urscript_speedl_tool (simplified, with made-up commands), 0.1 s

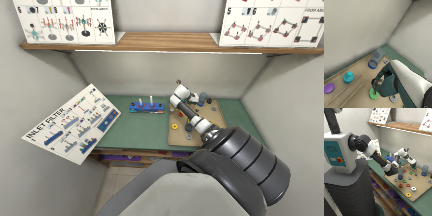R 221 623 578, 2 98 20, 97 -7 25, 1, tips 15 36 124, 16 59 125, 6 44 64, -10 41 57, -22 41 51. Base. Head -38 50. Camera 720, 0 77 64, 100 0 0

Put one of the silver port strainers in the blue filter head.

speedl(in_tool([0.079, -0.226, -0.027, -0.02, -0.02, -0.07]), a=5)
rq_move(255)
set_thumb([0.000, 0.000, 0.000])
set_index([0.000, 0.000, 0.000])
set_middle([0.000, 0.000, 0.000])
set_ring([0.000, 0.000, 0.000])
set_little([0.000, 0.000, 0.000])
set_base([0.000, 0.000, 0.00])
set_head([0.00, 0.00])
